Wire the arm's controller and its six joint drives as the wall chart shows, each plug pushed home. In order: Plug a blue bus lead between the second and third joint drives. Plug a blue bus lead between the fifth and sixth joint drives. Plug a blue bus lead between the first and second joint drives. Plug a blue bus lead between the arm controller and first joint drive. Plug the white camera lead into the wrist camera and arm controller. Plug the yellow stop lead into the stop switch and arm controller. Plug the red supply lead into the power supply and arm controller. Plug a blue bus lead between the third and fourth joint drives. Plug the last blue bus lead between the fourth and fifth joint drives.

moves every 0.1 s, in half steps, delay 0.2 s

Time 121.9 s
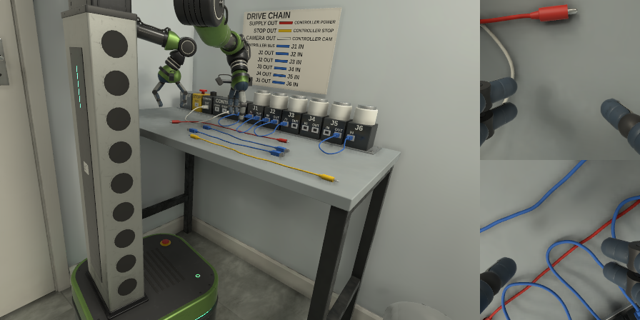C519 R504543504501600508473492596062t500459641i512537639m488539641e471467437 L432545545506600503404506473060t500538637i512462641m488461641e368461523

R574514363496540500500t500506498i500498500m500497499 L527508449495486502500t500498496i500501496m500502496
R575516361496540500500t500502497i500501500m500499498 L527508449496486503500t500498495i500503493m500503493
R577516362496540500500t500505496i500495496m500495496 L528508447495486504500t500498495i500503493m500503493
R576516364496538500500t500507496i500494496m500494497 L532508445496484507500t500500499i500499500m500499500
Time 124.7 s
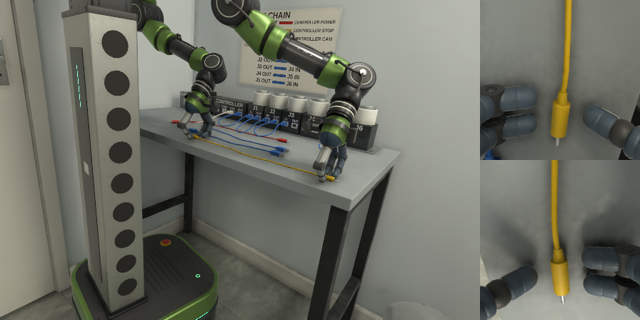C519 R557562408500600500561500579029t500477629i512522630m488523631e495466446 L468561477500600500439500421029t500523629i512477631m488477631e411467529

Rt500504501i500495500m500495500 Lt500496501i500505500m500505500
Rt500503501i500495500m500495500 Lt500496501i500505500m500505500
R500508504t500503501i500495500m500495500 Lt500496501i500505500m500505500
Rt500503501i500495500m500495500 Li500505500m500505500
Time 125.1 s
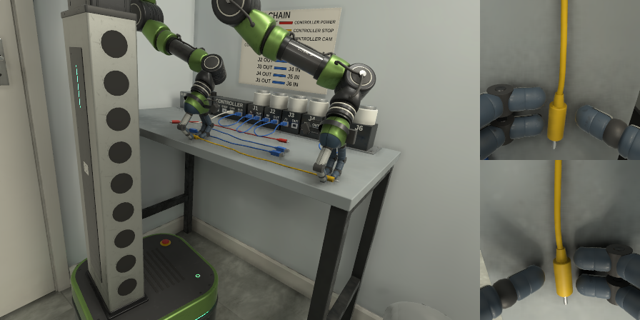C519 R557562407500600499561500579019t500481628i512517630m488517630e495466445 L468562477500600500439499421019t500519628i512483631m488483631e412467528

Ri500495500m500495500 Lt500497501i500505500m500505500
Rt500503502i500496501m500495501 Lt500497501i500505500m500505500
Ri500496501m500496501 Li500505500m500505500
Rt500498501i500501500m500501500 Lt500502501i500505500m500499500
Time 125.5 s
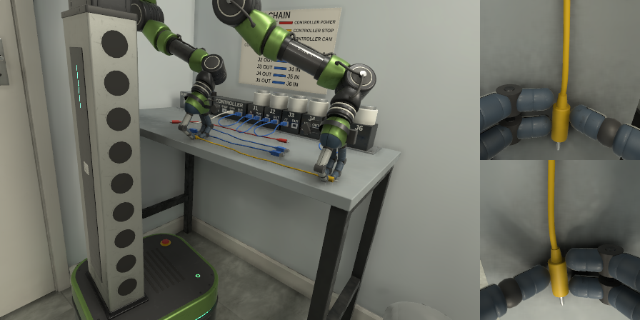C519 R557562408500600499561500579010t500485628i512512630m488512630e495466445 L468562477500600500439500421009t500515628i512488630m488488630e412467528

Rt500503498i500496497m500497497 Lt500499500i500501499m500501499
Rt500509494i500493495m500493495 Lt500494497i500504497m500505497
Rt500512493i500490495m500490495 Lt500488493i500507495m500510495
Lt500487493i500509495m500511495
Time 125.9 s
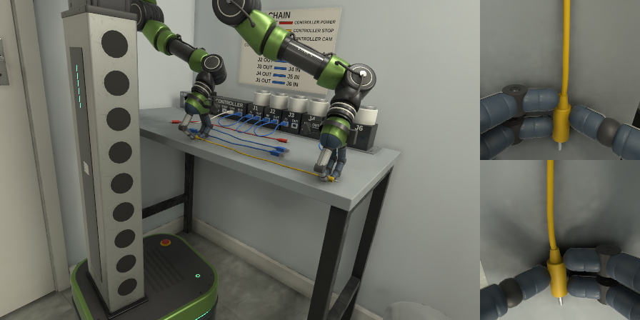C519 R557562408500600500561500579008t500486627i512511629m488511629e495466445 L468562477500600500439500421007t500514627i512491630m488489630e412468529

hold
R494486503 L497486501
R490456506 L501456498500502500500
R481426526500496500500 L501428512500510500500i500510495
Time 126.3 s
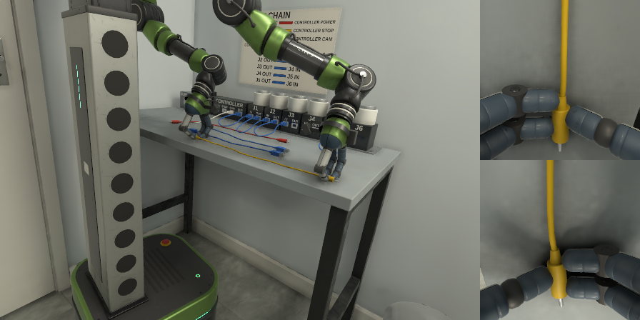C519 R557562408501600500561500579006t500487626i512510629m488510629e495466446 L468562478500600500439500421005t500512626i512491629m488490630e411468529

R466410559500490500500 L496414537498522499500
R449414591500482500500 L488416564500536500500
R438422612500478500500i500490495m500490495 L483424582501546498500
R436430620500474500500 L481432590501550498500
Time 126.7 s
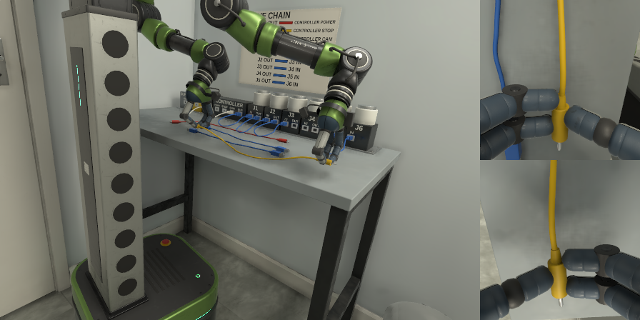C519 R553549416501600500557500582006t500487626i512510630m488510630e482468450 L468549482500600499431500428004t500512626i512491630m488489631e406468532

R437434621502474501500 L480438592501550494500
R438440619502474501500 L481444590500550487500
R440448615502476501500 L482450588499550472500
R437460616502476501500 L479464591500550466500
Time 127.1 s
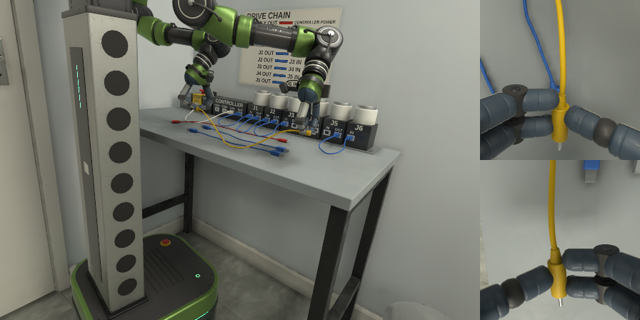C519 R543538436501600499545500590006t500487626i512510630m488510630e465468452 L465538497504600498413502451004t500512626i512491630m488489631e398468535

R434474623502474501500 L477480594505552466500
R430486630505472498500 L476492599511554472500
R428494634508472493500 L479500602516556479500
R428496634513472489500 L481504603519556485500
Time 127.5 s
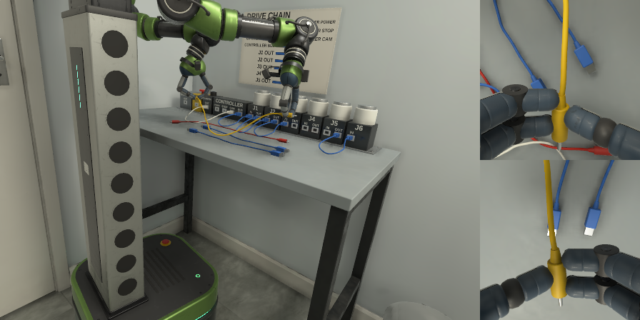C519 R532532456501600499531501595006t500487626i512510630m488510630e457466445 L463533513522598495404520478004t500512626i512491630m488489631e384466538

R430496635517470486500 L481506603523556492500
R428498634521470486500 L481506603523556499500
R428496634522470489500 L483504604523556508500
R428498634522472493500 L483504604523556517500
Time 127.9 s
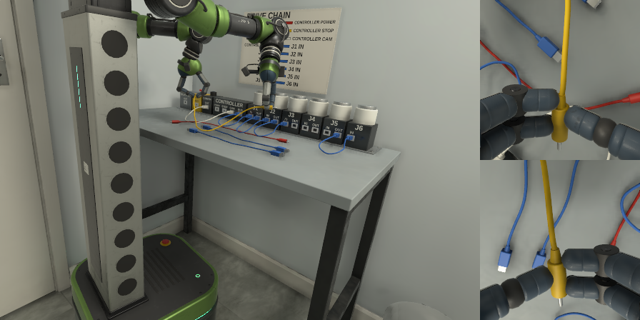C519 R521532479509599507514492599006t500487626i512510630m488510630e457464434 L460534530527596497404527512004t500512626i512491630m488489631e376465535

R430496635520472497500 L483504604519556524500
R432496631519472499500 L484502601515556531500
R434492628518472501500 L485498599508554536500
R434486626516472500500t500510496i500490494 L486492597505554532500
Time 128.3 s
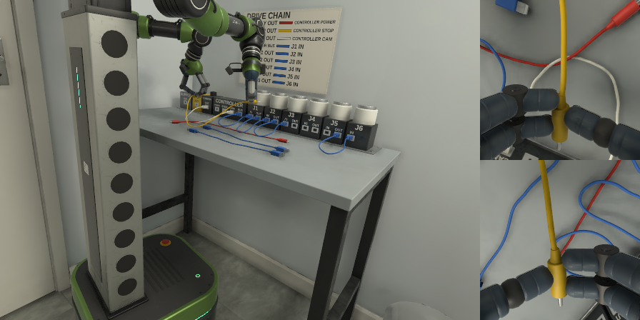C519 R510531502511598519497481598006t500487626i512510630m488510630e466465431 L456535547515599500412514545004t500512626i512491630m488489631e379465531

R434478630516470500500 L483486600505554521500
R438476619515474501500 L482482593504552509500
R448480597512478502500 L483484575504542505500
R463486564508486502500 L487488550504530502500
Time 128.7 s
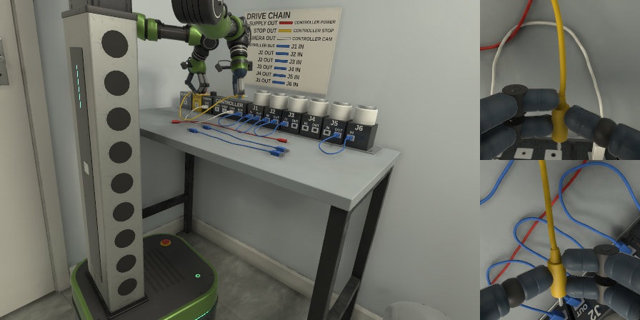C519 R499528524507595529481473594006t500487627i512510630m488510630e474467440 L454533564501600499429502570004t500512626i512491630m488489631e384466528

R479492534 L493494526
L497496510
R497498501502498501500 L499498502
hold
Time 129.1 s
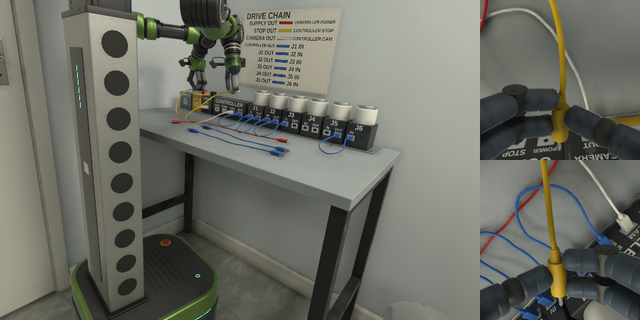C519 R494527532505595532476470592006t500487627i512510630m488510630e475468445 L452532571500600500438500579004t500512626i512491630m488489631e383466527

hold
B500501501
B500504511
B499510529
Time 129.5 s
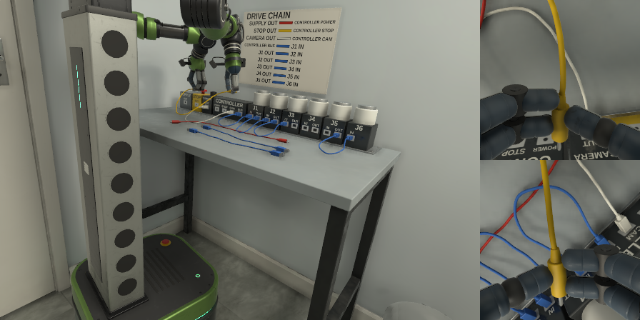C519 R494527532504594533475469592006t500486627i512510630m488510630e475468445 L452532571500600500438500579004t500512626i512491630m488489631e383466527

B498516545
B498519552
B498517548
B498512534
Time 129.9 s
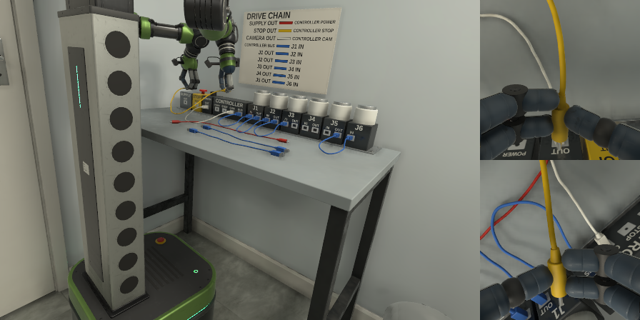C519 R484527543501594533465469588006t500486627i512510630m488510630e474468455 L438532577500600500430500571004t500512626i512491630m488489631e373466525

B499506515
hold
hold
hold
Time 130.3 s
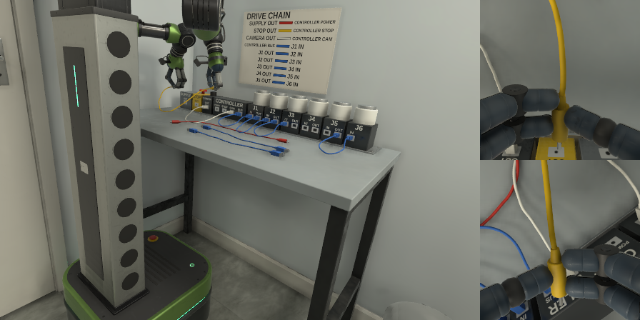C519 R476527550499595533459470586006t500487627i512510630m488510630e473468460 L428532580501600500426500567004t500512626i512491630m488489631e368466525

hold
hold
hold
hold
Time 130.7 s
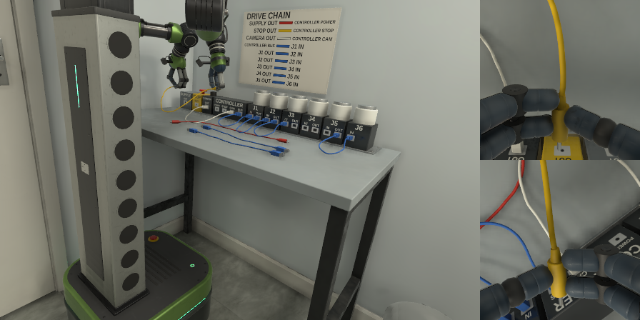C519 R477527549499594533460469586006t500487627i512510630m488510630e473468460 L429532580500600500426500567004t500512626i512491630m488489631e368466524

hold
hold
R501514498496500500500 L511514513
R498530499489500499500 L521534529
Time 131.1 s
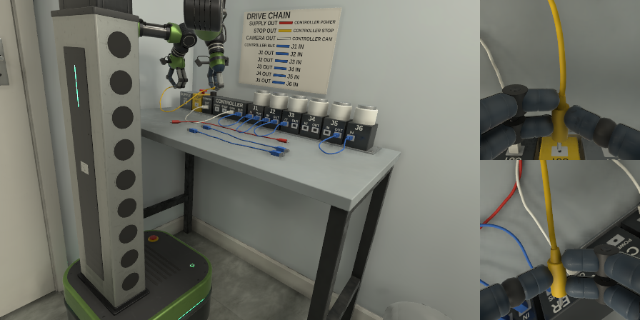C519 R477527549499594533459469586006t500487627i512510630m488510630e473468460 L429532580500600500426500567004t500512626i512491630m488489631e368466524

R497548501482500499500 L533554549
R498558499479500500500 L541566558
R501558498479500500500 L546576563
R502552496480500499500 L546578559
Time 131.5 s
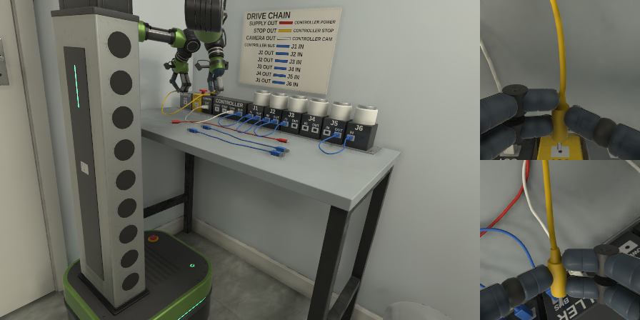C519 R477534549499597525459477588006t500486627i512510630m488510630e473468465 L434539587500600500426500567004t500512626i512491630m488489631e376467528

R501534498 L535568544
L523554528
L511532513
hold
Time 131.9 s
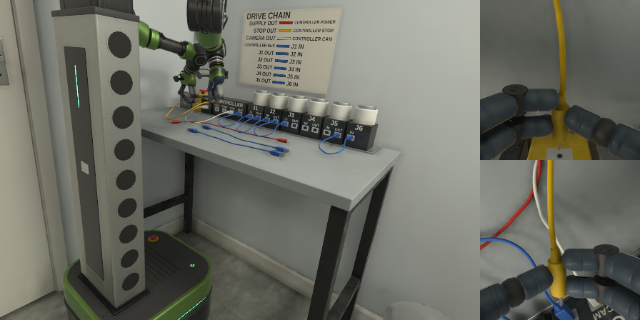C519 R477541549500599517459485590006t500486627i512510630m488510630e473468471 L440552595500600500426500567004t500512626i512491630m488489631e387468536

L500502500
hold
hold
hold
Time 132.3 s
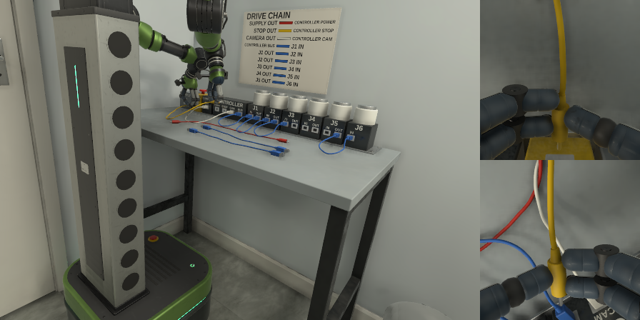C519 R477541549500599517459485590006t500486627i512510630m488510630e473468471 L441554596500600500426500567004t500512626i512491630m488489631e388468536

L504500505500498500500
L509500512
L512500516
L512498516
L509498512
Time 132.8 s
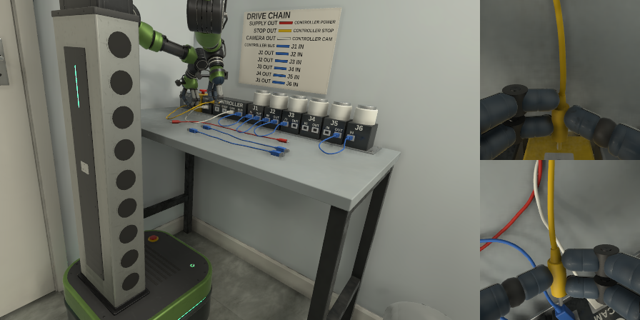C519 R477541549500599517459485590006t500486627i512510630m488510630e473468471 L442554597500600500425500566004t500512626i512491630m488489631e390468538

L508498511
L507500508
L507498508
hold
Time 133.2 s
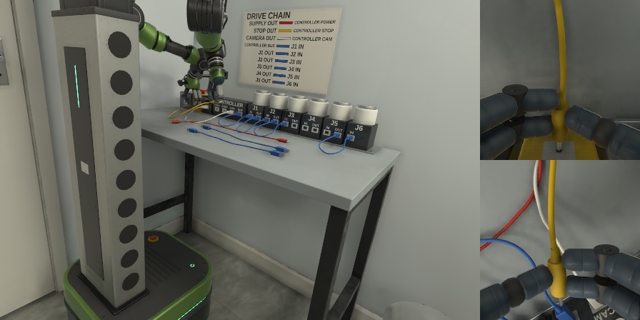C519 R477541549500599517459485590006t500486627i512510630m488510630e473468471 L443554600500600500425500566004t500512626i512491630m488489631e392468539

hold
hold
L506498506
L509498509
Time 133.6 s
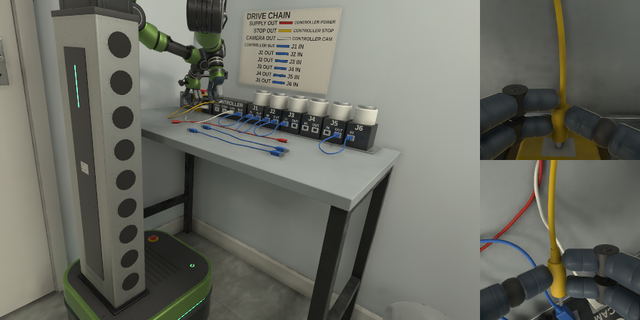C519 R477541549500599517459485590006t500486627i512510630m488510630e473468471 L444554600500600500425500566004t500512626i512491630m488489631e393468540

L511496513
L511496513
L512496516
L514496517
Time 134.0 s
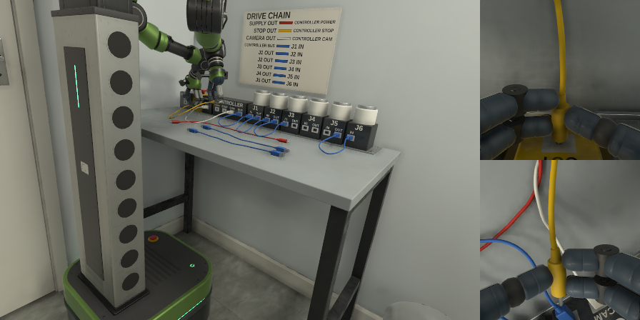C519 R477541549500599517459485590006t500486627i512510630m488510630e473468471 L445554601500600500425500566004t500512626i512491630m488489631e394468541

L516496520
L518496521m500512493
hold
hold
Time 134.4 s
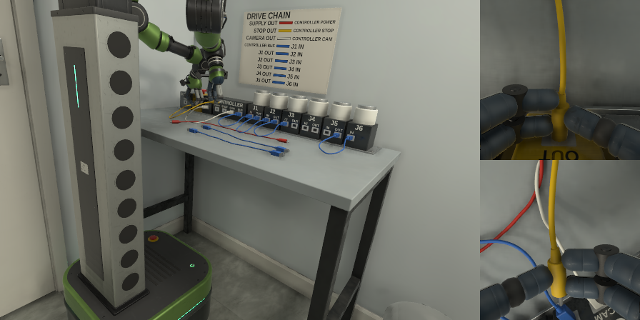C519 R477541548500599517459485590006t500486627i512510630m488510630e473468471 L445554602499600500425500566004t500511626i512491630m488489631e395467542

L509498512
L506498506
L504498502
L501500498
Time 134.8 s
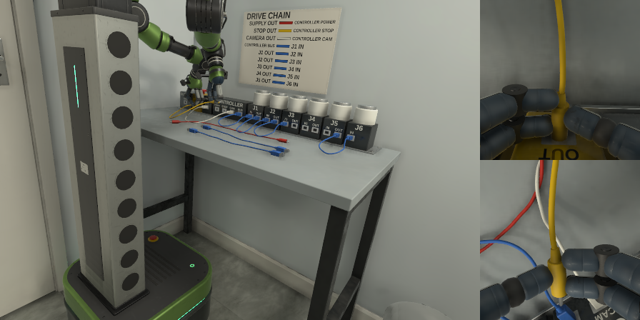C519 R477541548500599517459485590006t500486627i512510630m488510630e473468471 L445554602500600500425500566004t500511626i512491630m488489631e395467542

L499500497
hold
hold
hold
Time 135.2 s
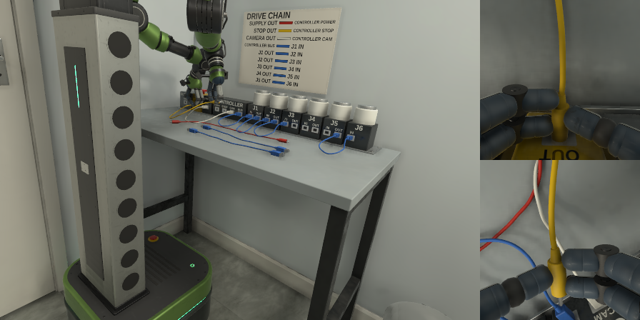C519 R477541549500599517459485590006t500486627i512510630m488510630e473468471 L445554602500600500425500566004t500511626i512491630m488489631e394468541

L501496498t500492495i500508495m500509494
R500500500498498499500 L504490497t500503500i500496499m500498498
L503478495t500516503i500485500m500485500
R499500502497496501500 L498466492500498500500t500520503i500479500m500484500
R499502506497494501500 L482458479500496500500t500518503i500481501m500481501
R499502511497490501500 L460456465499490502500t500509501m500489500
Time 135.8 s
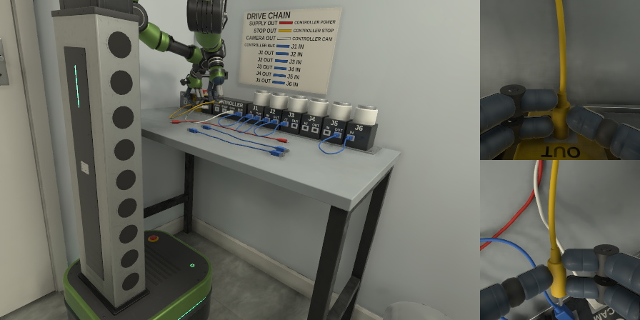C519 R477541549500599516458486590006t500486627i512510630m488510630e473468471 L446551602500600500425500566018t500519628i512484630m488483630e393468540

R498506521496480500500 L440466452499474502500m500494500
R496510532492472498500 L423480445500458500500
R495514543489464499500 L414492440500448500500
R497516548488462498500 L411498441500444500500
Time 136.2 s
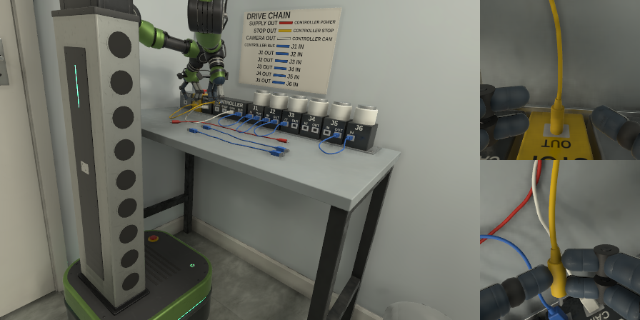C519 R477542551498599513452487587006t500486627i512510630m488510630e472468476 L439545596500600500419500559046t500532630i512469630m488469630e385468534

R497516548488460496500 L413500442499442502500
R497516548489460494500 L413500442499442502500
R498522546489462494500 L414498440499442502500
R500530546489464494500 L416498441500444500500
